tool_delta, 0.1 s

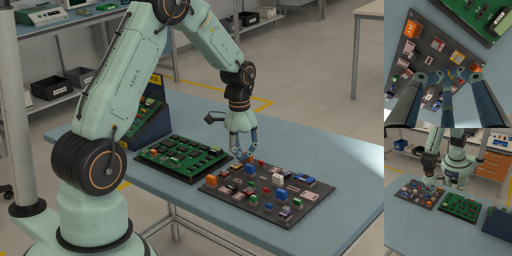R 83 676 1221, -1 100 -2, 65 2 76, 1, tips 0 -7 145, 10 6 145, -6 2 144. Base. Camera 740, -4 43 90, 100 9 0

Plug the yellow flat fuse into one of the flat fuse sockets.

R523500500500501458515t500517489i475484480m523488482 B500500500
